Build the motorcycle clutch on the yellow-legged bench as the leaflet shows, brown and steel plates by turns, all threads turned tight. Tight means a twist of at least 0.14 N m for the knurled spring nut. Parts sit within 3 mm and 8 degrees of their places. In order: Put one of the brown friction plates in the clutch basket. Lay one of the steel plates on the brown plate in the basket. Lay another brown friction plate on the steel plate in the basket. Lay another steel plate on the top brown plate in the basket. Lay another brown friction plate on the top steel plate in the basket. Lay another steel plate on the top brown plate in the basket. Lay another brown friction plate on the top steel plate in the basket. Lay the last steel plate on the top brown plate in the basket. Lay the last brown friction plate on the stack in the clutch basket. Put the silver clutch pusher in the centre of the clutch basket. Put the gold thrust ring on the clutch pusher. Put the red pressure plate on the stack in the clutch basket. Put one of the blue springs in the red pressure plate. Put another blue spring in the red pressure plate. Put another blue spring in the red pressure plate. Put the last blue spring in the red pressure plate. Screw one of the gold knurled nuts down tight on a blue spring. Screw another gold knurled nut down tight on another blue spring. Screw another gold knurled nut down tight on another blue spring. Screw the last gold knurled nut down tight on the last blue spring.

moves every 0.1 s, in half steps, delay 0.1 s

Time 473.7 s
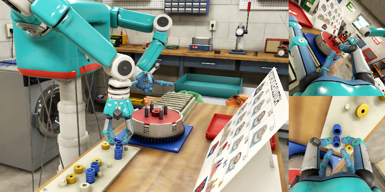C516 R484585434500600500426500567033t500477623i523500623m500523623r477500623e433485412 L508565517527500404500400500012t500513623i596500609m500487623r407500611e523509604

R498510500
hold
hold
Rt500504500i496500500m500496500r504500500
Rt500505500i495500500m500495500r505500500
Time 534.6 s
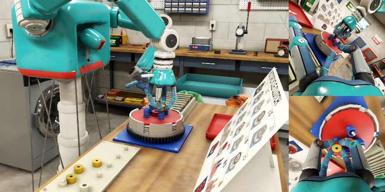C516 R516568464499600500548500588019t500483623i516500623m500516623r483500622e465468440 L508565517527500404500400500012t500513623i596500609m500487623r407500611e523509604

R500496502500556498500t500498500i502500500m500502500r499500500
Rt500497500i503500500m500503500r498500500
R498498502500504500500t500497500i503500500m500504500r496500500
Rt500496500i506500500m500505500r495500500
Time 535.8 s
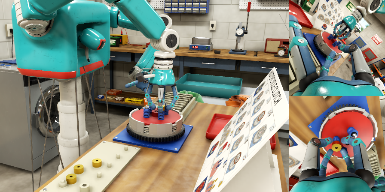C516 R516568465500600500496500600033t500477623i523500623m500523623r477500623e464471437 L508565517527500404500400500012t500513623i596500609m500487623r407500611e523509604

R498496500500398500500
R498498500500398500500
R498498500502398500500
R498496500502396500500e497510492
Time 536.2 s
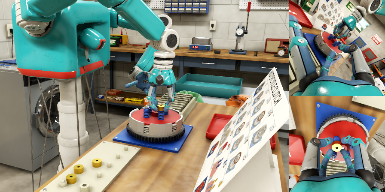C516 R516568464500600500428500569033t500477623i523500623m500523623r477500623e463475434 L508565517527500404500400500012t500513623i596500609m500487623r407500611e523509604

R498498500500396500500
R498498502500398500500
R498498502500398500500
R498496500500398500500
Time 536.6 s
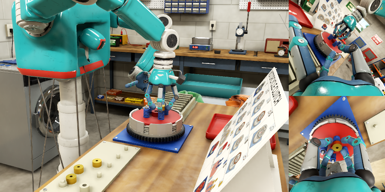C516 R516568465500600500400500498033t500477623i523500623m500523623r477500623e462477432 L508565517527500404500400500012t500513623i596500609m500487623r407500611e523509604

R498496500500398500500
R498498500500398500500
R498498500502398502500e498506496
R498498500502398502500
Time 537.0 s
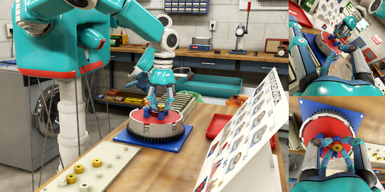C516 R516568464500600500430500429033t500477623i523500623m500523623r477500623e462480431 L508565517527500404500400500012t500513623i596500609m500487623r407500611e523509604

R500496502500398500500
R498496500500398500500
R498496500502398500500
R498498500502396500500
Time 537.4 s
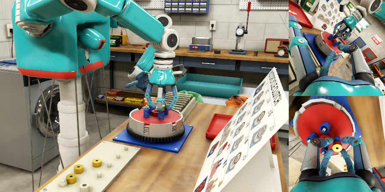C516 R516568465500600500499500400033t500477623i523500623m500523623r477500623e461482429 L508565517527500404500400500012t500513623i596500609m500487623r407500611e523509604

R498498500500396500500e500506498
R498498500500398500500
R500496502500398500500
R498498500500398500500
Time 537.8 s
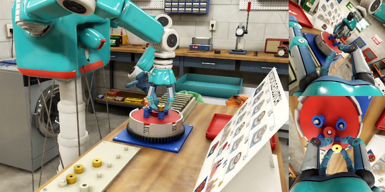C516 R516568465500600500577500436033t500477623i523500623m500523623r477500623e460484428 L508565517527500404500400500012t500513623i596500609m500487623r407500611e523509604

R498498500500398500500
R498498500502402502500t500505500i495500500m500496500r503500501e498502498
R498496500500420502500t500506500i494500500m500495500r504500501
R498496502500446500500t500506500i494500500m500495500r504500500
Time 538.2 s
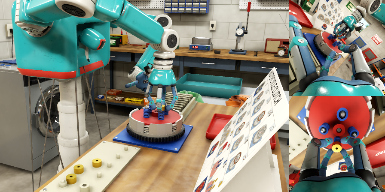C516 R516568464500600500600500491027t500480624i520500624m500521623r479500623e460485428 L508565517527500404500400500012t500513623i596500609m500487623r407500611e523509604

R498498502500490500500t500506500i494500500m500495500r506500500
R498498500500536500500t500506500i494500500m500495500r506500500
R500496500500576500500t500500499i494500500m500499500r501500500
R500498500500600498500t500504497i494500497m500494497r506500497
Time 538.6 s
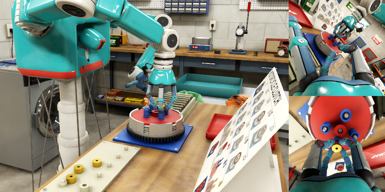C516 R516568465500600500596500471022t500483624i516500625m500518624r481500624e460485428 L508565517527500404500400500012t500513623i596500609m500487623r407500611e523509604

R500498500498608498500t500509495i488500493m500488494r512500494
R498498500498610500500t500512494i485500491m500485492r516500491e502486506
R498498500500610500500t500510496i488500493m500488494r513500494
R498496500500610498500t500509496i488500494
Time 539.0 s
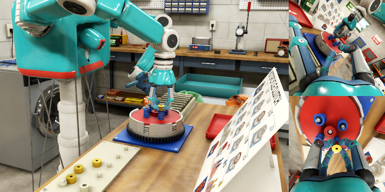C516 R516568465500600500544500410019t500484623i515500623m500517623r483500623e461483429 L509565517527500404500400500012t500513623i596500609m500487623r407500611e523509604

R496496500500610498500
R496496500500610500500e505488508
R496496502498610500500i487500493m500487494r513500494
R496496502498610500500t500511495i485500492m500485493r514500493
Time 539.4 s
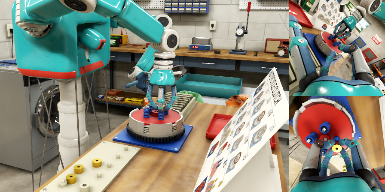C516 R516568464500600500463500407019t500484623i515500623m500517623r483500623e461481430 L509565517527500404500400500012t500513623i596500609m500487623r407500611e523509605

R496496502500610500500t500512494i483500491m500484492r516500492
R496496502500610500500m500483491
R496496502498610500500e505484510
R496496504498610500500
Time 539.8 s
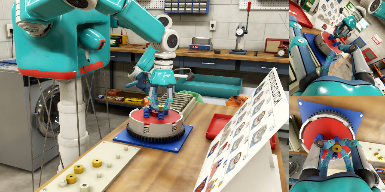C516 R516568464500600500406500465019t500484623i515500623m500517623r483500623e462479431 L509565517527500404500400500012t500513623i596500609m500487623r407500611e523509605

R496496504500610498500
R496496504500610498500
R498496504500610500500e507484514
R498496504500610500500
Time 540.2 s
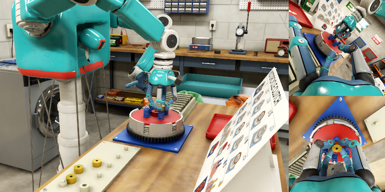C516 R516568464500600500411500545019t500484623i515500623m500517623r483500623e463476433 L508565517527500404500400500012t500513623i596500609m500487623r407500611e523509604

R498496504500610500500
R498496504500610500500
R498496504498610500500
R498496504498610500500e509480519
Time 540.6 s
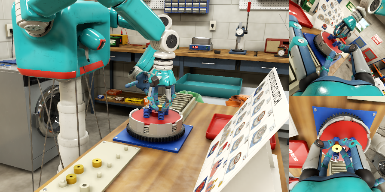C516 R516568464499600500474500596019t500484623i515500623m500517623r483500623e464473436 L508565517527500404500400500012t500513623i596500609m500487623r407500611e523509604

R500496504500610498500
R500496504500608498500t500509496i487500493m500488494r512500494
R500496504500596500500t500503499i495500498m500496498r504500498
R500496504500578500500t500499500i501500500m500501500r499500500
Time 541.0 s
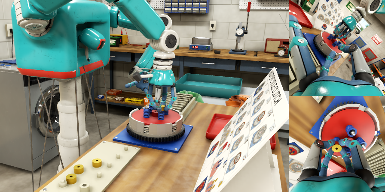C516 R516568464500600500550500586020t500484624i516500623m500517623r482500623e465469439 L508565517527500404500400500012t500513623i596500609m500487623r407500611e523509604

R500496502500546500500t500498500i502500500m500502500r498500500
Rt500497500i503500500m500503500r497500500
Rt500497500i504500500m500504500r496500500
R498498502t500495499i506500499m500504500r496500500
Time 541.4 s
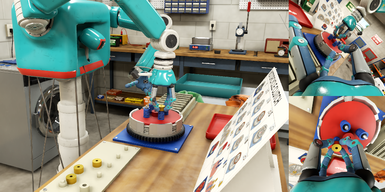C516 R516568464500600500567500575026t500480624i519500624m500520623r479500623e466468440 L508565517527500404500400500012t500513623i596500609m500487623r407500611e523509604

hold
R498498500500492500500t500498499i503500500m500502500r499500500
R498498500500464500500
R498496500500434500500
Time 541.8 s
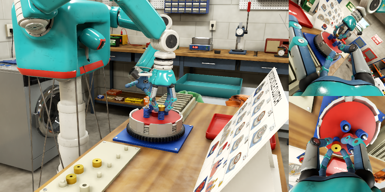C516 R516568465500600500557500582032t500477623i523500623m500523623r477500623e466469440 L508565517527500404500400500012t500513623i596500609m500487623r407500611e523509604

R498496500500414500500
R498498500502402500500
R498498500502398500500
R498498500500398500500
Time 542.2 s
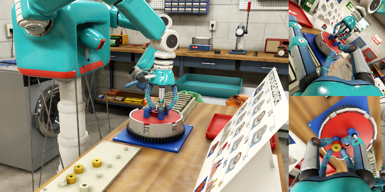C516 R516568465499600500490499600033t500477623i523500623m500523623r477500623e464472436 L508565517527500404500400500012t500513623i596500609m500487623r407500611e523509604

R498498500500396500500
R498496500500396500500e495508492
R498496500500398500500
R498496502502398500500
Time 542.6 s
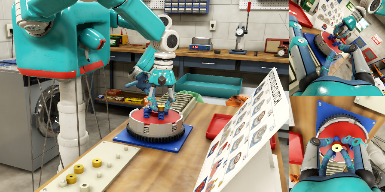C516 R516568465500600500423500564033t500477623i523500623m500523623r477500623e463475434 L508565517527500404500400500012t500513623i596500609m500487623r407500611e523509604

R498498500502396500500
R498498500500396500500
R498498500500398500500
R498498500502398500500e498508494
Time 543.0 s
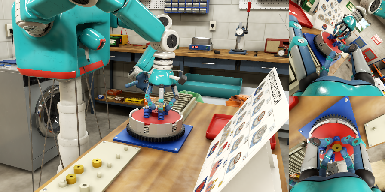C516 R516568465500600500400500491033t500477623i523500623m500523623r477500623e462478432 L508565517527500404500400500012t500513623i596500609m500487623r407500611e523509604

R498498500500396500500
R500496500500396500500
R498496500500398500500
R498498500502398500500
